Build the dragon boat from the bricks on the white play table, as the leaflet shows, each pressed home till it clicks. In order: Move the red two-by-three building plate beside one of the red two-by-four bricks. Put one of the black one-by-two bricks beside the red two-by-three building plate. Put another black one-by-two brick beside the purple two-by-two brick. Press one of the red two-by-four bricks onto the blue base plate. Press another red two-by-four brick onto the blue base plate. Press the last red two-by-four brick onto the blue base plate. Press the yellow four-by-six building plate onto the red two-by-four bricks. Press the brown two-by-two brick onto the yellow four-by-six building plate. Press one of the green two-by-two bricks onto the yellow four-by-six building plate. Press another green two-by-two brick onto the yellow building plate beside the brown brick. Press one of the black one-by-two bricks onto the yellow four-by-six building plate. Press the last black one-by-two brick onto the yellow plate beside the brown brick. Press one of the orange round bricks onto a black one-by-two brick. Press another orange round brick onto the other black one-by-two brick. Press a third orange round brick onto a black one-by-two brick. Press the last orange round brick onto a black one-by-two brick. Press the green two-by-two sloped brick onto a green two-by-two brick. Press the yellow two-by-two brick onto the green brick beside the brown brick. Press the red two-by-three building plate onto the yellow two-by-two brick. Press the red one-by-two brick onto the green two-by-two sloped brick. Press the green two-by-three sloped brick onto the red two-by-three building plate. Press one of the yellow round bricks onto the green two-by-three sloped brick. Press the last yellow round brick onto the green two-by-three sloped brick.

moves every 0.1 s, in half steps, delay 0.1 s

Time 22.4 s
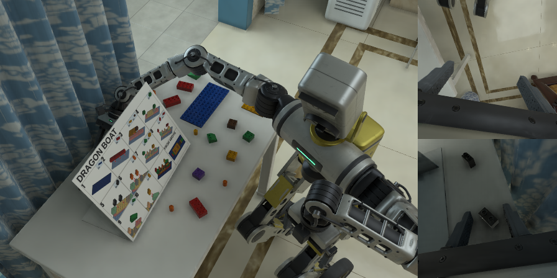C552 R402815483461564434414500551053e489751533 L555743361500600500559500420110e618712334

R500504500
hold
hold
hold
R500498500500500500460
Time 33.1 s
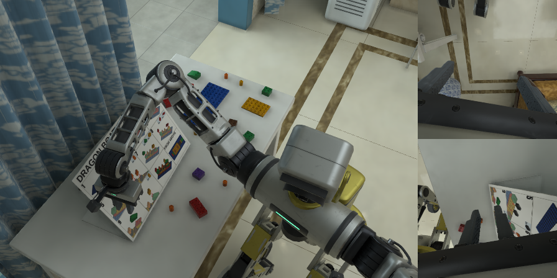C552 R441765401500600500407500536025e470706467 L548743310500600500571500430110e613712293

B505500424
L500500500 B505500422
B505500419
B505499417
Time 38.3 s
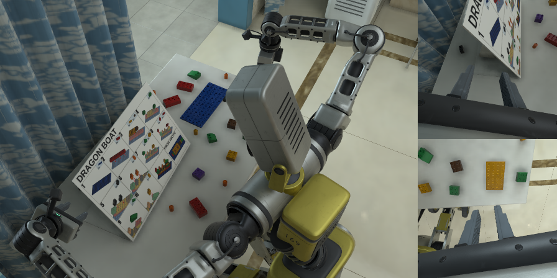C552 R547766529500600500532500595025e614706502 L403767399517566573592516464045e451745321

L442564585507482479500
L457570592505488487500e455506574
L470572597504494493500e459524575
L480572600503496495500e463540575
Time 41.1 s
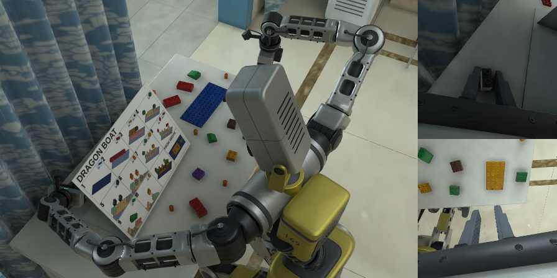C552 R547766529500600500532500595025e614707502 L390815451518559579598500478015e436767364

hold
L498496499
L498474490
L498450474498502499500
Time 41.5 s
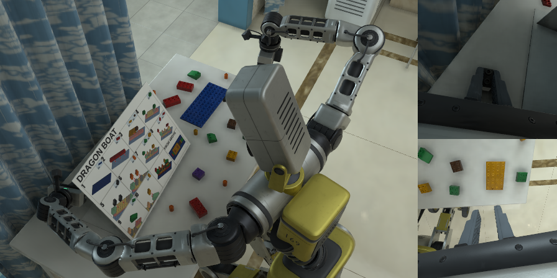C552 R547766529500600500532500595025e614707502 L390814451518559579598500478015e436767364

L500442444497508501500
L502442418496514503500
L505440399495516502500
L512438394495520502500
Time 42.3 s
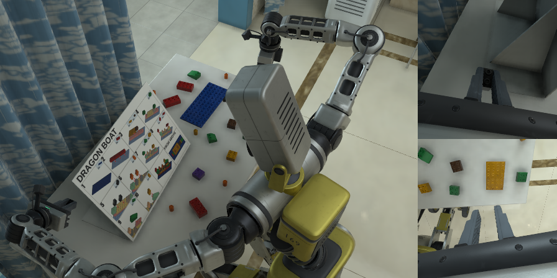C552 R547766529500600500532500595025e614707502 L395788414532564570590501457015e439755341

L566430417496532500500
L582434428496534498500
L598442450499536497500
L611452472500536496500
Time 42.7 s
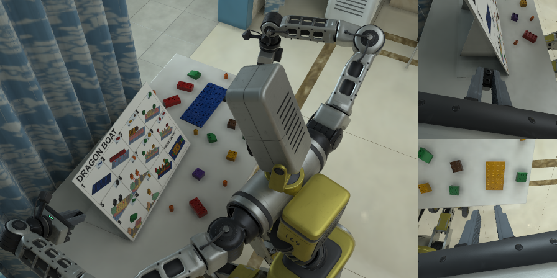C552 R547766529500600500532500595025e614706502 L410773397547566558578500437015e445750330

L621468497502532496500
L624486517503526495500
L621504536503522495500
L615516548503520495500
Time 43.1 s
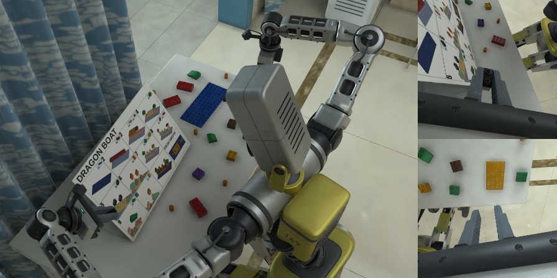C552 R547766529500600500532500595025e614706502 L436768397560565547563499422015e451750321

L609528559503516495500
L603536562503512495500
L598544567503510495500
L593552568504508497500e474506532
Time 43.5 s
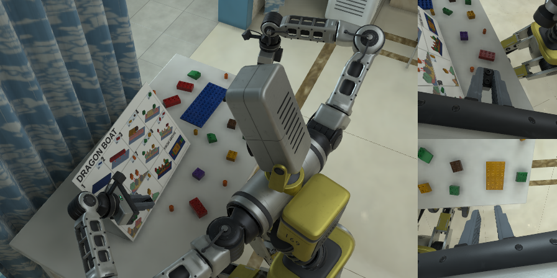C552 R547766529500600500532500595025e614706502 L459774410567562541553499416015e451750321

L587558570504508497500e467506542
L585562571504506497500
L579566573501506498500
L576570571501506498500
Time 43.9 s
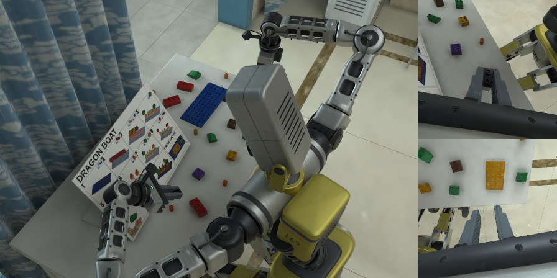C552 R547766529500600500532500595025e614707502 L480789427570560537548499412015e443754334

L572574569504504497500
L567576566504502497500
L557574559501502498500
L546568551500502500500
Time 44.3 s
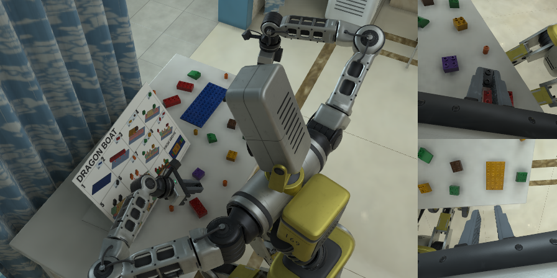C552 R547766529500600500532500595025e614706502 L494805441573559536545499411015e437762352

L532558534e496526552
L518548518502500501500e500518531
L507528508
L503510504
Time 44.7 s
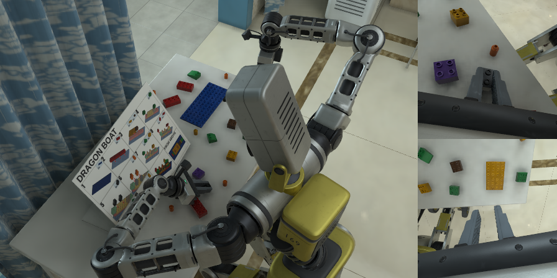C552 R547766529500600500532500595025e614707502 L498815446573559536544500410015e437766359

hold
hold
L500500500501500498514
L500500500501500498509
L500496500499502502500
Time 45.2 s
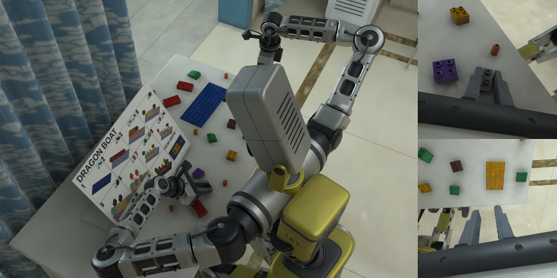C552 R547766529500600500532500595025e614707502 L498815446573558536544500410029e437767359

L499476497500504509500
L497456494502508517500
L490452488504516531500
L489460483505524543500
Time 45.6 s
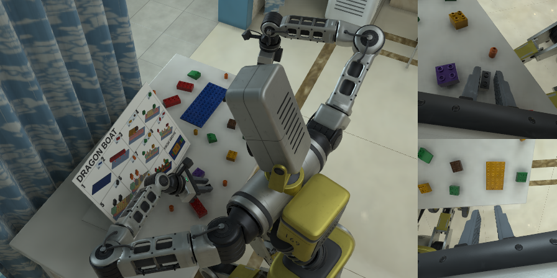C552 R547766529500600500532500595025e614707502 L498809445569565533540505408024e435760360

L486466479505530552500
L485468477502536557500
L483468476497540557500
L483472476495540554500e505434552
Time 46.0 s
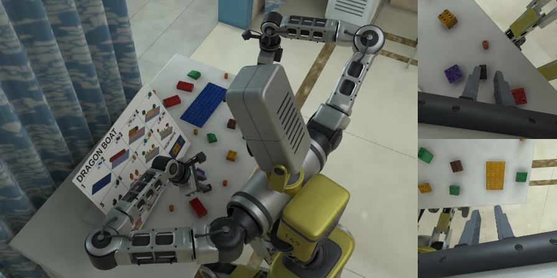C552 R547766529500600500532500595025e614707502 L495802441548585523516517403024e434750365

L484476478493540548500e506438548
L485482481491538543500
L487486482488532536500
L488492485489528530500
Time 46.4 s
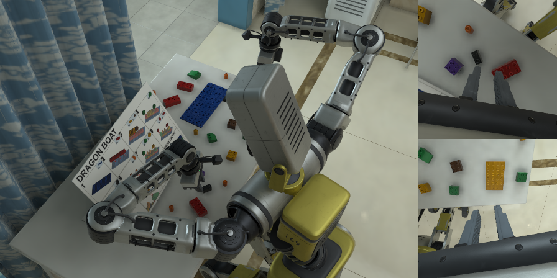C552 R547766529500600500532500595025e614706502 L491796435515599507478510403024e437735378

L492506489491522522500
L495518493494514515500
L497514496496506507500
hold
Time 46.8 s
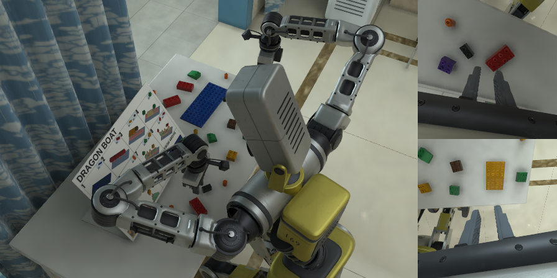C552 R547766529500600500532500595025e614706502 L489798433500600500463500407024e438733383

hold
B499500500
B493500500
L501500498 B481500500
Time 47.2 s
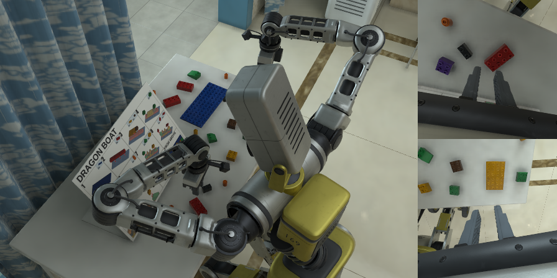C552 R548766528500600500532500595025e615706502 L490798433500600499463500407024e439733383

B467500500
B455500500
B446500500
B440500500
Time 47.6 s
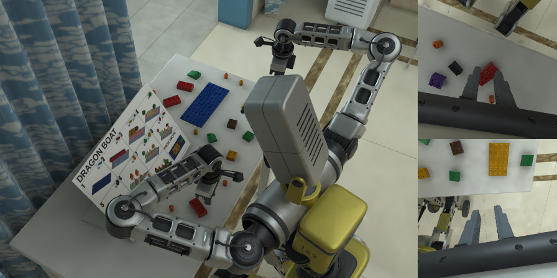C552 R562766516500600500532500595025e629706490 L504798420501600499463500407024e452733371

B438500500
B440500500
B445500500
B453500500
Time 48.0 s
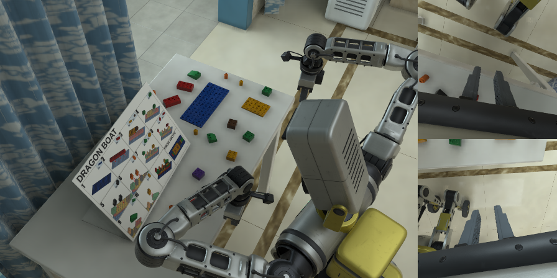C552 R581766499500600500532500595025e648706472 L523798403500600500463500407024e472733353

B463500500
L499502502 B475500500
B489500499
B498500494
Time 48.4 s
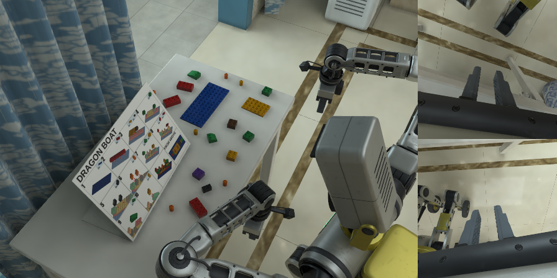C552 R591765490500600500532500595025e657707464 L533798395500600500463500407024e481733346

B502500484
B501500471
B500500458
R503500499 B499500447
